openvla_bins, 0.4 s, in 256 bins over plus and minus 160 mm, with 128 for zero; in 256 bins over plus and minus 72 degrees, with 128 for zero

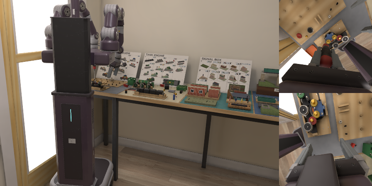R -224 -148 2045, -31 88 35, 38 -23 90, 94. L -380 -253 2088, -4 97 25, 33 25 -91, 30. Base. Camera 507, 3 -97 -26

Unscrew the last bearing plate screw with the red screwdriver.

128 128 128 128 128 128 255 128 121 126 129 114 124 56 128 128 128
